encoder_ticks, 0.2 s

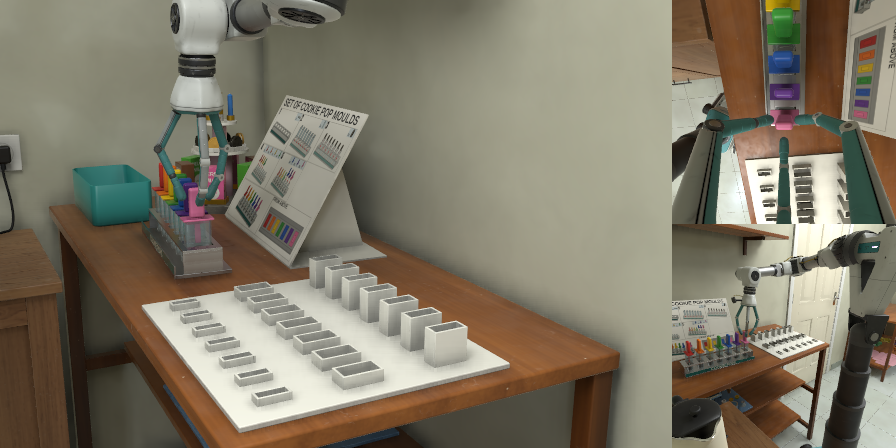R joints 46 72 -58 106 -104 78 -55, 440 -339 137, 6 6 -100, -7 -100 -7, 35, tips 0 -24 199, 21 13 199, -20 12 199. Torso joints 526. Base. Camera -843 -681 419, 97 8 -25, 8 -100 0
2574,2872,1384,3253,866,2938,1419,35,0,-24,199,21,13,199,-20,12,199,526,0,0,2048

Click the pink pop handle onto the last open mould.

2573,2872,1383,3253,866,2938,1418,38,0,-25,199,22,13,199,-22,13,200,526,0,0,2048
